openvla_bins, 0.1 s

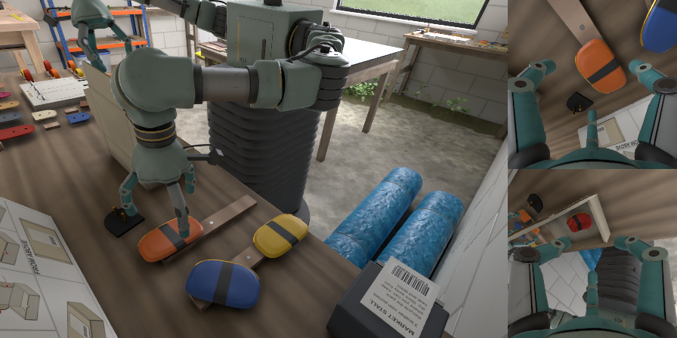R -379 -275 694, 19 92 33, 18 -37 91, 73, tips 0 -44 147, 39 22 147, -39 23 147. L -160 74 504, -6 81 58, 59 50 -63, 117, tips 0 67 147, 57 -33 147, -58 -34 147. Base. Camera 1242, 6 -80 -59

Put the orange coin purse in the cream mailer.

128 128 128 128 128 128 131 128 128 128 128 128 128 128 128 128 127 129 128 128 127 127 210 128 128 128 128 128 128 128 128 128 128 128 128
